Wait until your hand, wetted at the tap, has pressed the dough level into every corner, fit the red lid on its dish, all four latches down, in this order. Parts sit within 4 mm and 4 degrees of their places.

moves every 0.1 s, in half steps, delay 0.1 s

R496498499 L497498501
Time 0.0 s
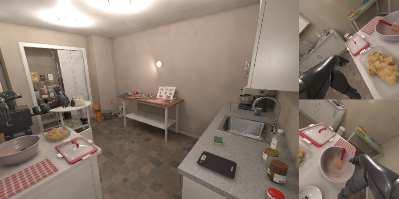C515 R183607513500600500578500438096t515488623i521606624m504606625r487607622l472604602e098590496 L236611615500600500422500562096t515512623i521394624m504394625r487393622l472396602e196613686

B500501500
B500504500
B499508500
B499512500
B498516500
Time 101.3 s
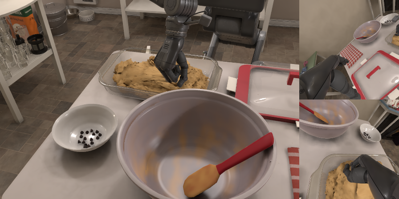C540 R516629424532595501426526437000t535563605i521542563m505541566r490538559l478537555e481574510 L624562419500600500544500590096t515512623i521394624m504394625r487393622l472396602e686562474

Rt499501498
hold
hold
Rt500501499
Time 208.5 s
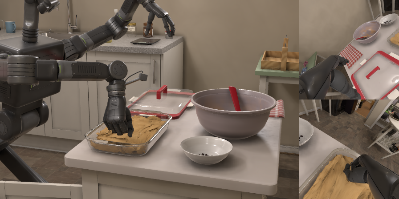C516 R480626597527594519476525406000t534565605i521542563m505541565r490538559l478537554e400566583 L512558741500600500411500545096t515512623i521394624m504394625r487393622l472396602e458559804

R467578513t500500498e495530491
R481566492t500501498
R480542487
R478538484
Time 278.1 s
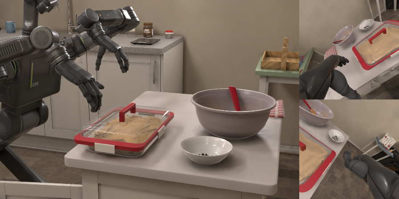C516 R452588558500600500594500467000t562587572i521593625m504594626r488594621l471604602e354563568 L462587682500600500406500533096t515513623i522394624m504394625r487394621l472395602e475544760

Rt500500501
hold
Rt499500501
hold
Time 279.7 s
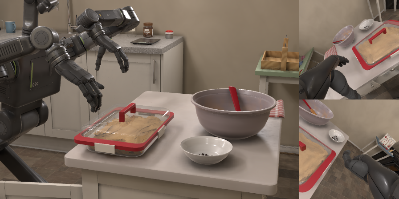C516 R452588558500600500594500467000t563587573i521593625m504594626r488594621l471604602e354563568 L462587682500600500406500533096t515513623i522394624m504394625r487394621l472395602e475544760

Rt500500501
hold
Rt500500499
hold
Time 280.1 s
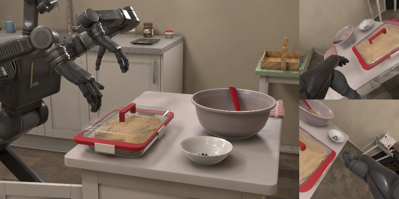C516 R452588558500600500594500466000t563587574i521593625m504594626r488594621l471604602e354563568 L462587682500600500406500533096t515513623i522394624m504394625r487394621l472395602e475544760

Rt499500499
Rt499500499
hold
Rt501501500
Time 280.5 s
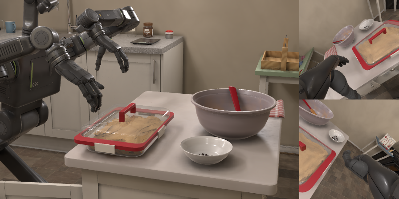C516 R452588558500600500594500467000t562587572i521593625m504594626r488594621l471604602e354563568 L462587682500600500406500533096t515513623i522394624m504394625r487394621l472395602e475544760

hold
hold
Rt500499500
Rt500499501
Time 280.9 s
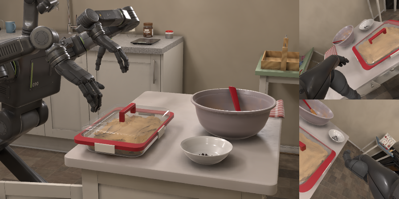C516 R452588558500600500594500467000t563588572i521593625m504594626r488594621l470604602e354563568 L462587682500600500406500533096t515513623i522394624m504394625r487394621l472395602e475544760

hold
Rt500500501
hold
hold
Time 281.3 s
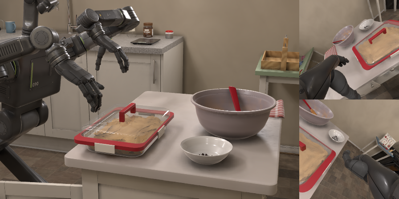C516 R452588558500600500594500467000t563587573i521593625m504594626r488594621l471604602e354563568 L462587682500600500406500533096t515513623i522394624m504394625r487394621l472395602e475544760

Rt500500499
hold
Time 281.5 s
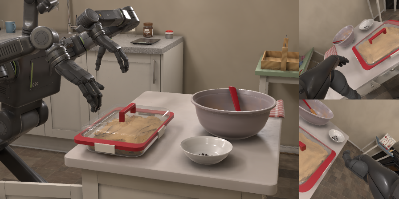C516 R452588558500600500594500466000t563587574i521593625m504594626r488594621l471604602e354563568 L462587682500600500406500533096t515513623i522394624m504394625r487394621l472395602e475544760

hold
Rt499500499
hold
Rt500500499
hold
Rt501500500
hold
Rt500500501
Rt500500502
hold
hold
hold
Rt500500499
hold
Rt499500499
Rt499500499
hold
Rt501500499
hold
hold
Rt500500501
hold
Rt499500502
hold
hold
hold
Rt500500499
hold
hold
hold
Rt499500499
hold
Rt501500500
hold
hold
hold
Rt500500501
Rt499500501
hold
hold
Rt500500499
hold
hold
Rt499500499
hold
Rt501500500
hold
hold
hold
Rt499500501
hold
hold
hold
Rt500500499
hold
hold
hold
hold
Rt501500500
hold
hold
hold
Rt499500501
hold
hold
hold
Rt500500499
hold
hold
Rt499500499
hold
Rt501500500
hold
Rt501500501
hold
Rt500500501
hold
hold
hold
Rt500500499
hold
Rt499500499
hold
Rt499501499
Rt501501500
hold
Rt501500500
Rt500499500
Rt499499501
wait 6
Rt500500499
hold
Rt499500499
hold
Rt501500500
hold
hold
hold
Rt500500501
hold
hold
hold
hold
Rt500501499
hold
Rt499501499
hold
Rt500500499
hold
Rt501500500
hold
Rt500499502
hold
Rt499499502
hold
hold
Rt500500499
hold
hold
Rt500500499
Rt499500499
hold
Rt501500500
hold
hold
hold
hold
Rt500500501
hold
Rt500501500
done
